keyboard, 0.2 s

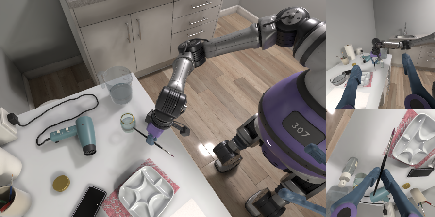R -27 621 311, -27 96 -6, -50 -19 -84, 4. L 287 393 128, -74 7 67, 65 -19 73, 100. Camera 1484, 2 81 58, 100 -2 0

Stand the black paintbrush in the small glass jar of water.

R> a20 r17 w4 k1 q10 j6
